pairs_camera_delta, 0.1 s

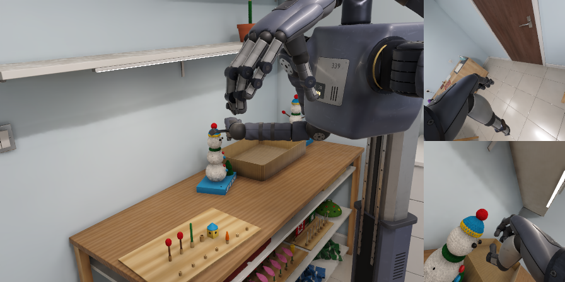R 74 -34 1622, -4 49 87, -9 -87 48, 9, tips 18 30 106, 18 65 108, 7 44 74, -10 40 66, -22 39 59. L 84 -59 467, 5 95 31, 95 -14 29, 96, tips 15 12 123, 21 -106 124, 4 -106 125, -13 -107 122, -28 -104 102. Camera 1489, -5 -95 -30

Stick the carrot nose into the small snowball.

R: position x=+1 y=-2 z=-1 rotation rx=+0.1 ry=+0.1 rz=-0.1 grip=+1 thumb thumb_x=+0 thumb_y=+0 thumb_z=+0 index index_x=+0 index_y=+0 index_z=+0 middle middle_x=+0 middle_y=+0 middle_z=+0 ring ring_x=+0 ring_y=+0 ring_z=+0 little little_x=+0 little_y=+0 little_z=+0 | L: position x=-1 y=+0 z=+0
